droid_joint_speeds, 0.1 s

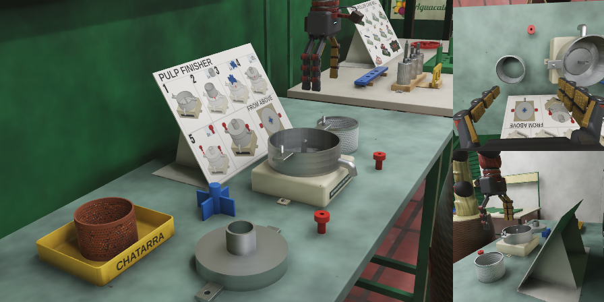R joints 45 14 28 88 1 50 -28, 445 -409 196, 1 1 -100, 29 96 1, 128. Torso joints 268. Base. Camera 311 825 510, 29 -88 -37, -96 -29 -5

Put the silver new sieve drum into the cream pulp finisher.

[0.30, 0.29, 0.11, -0.14, 0.00, -0.26, -0.29, 0.03, 0.000, 0.000, 0.000, 0.00]
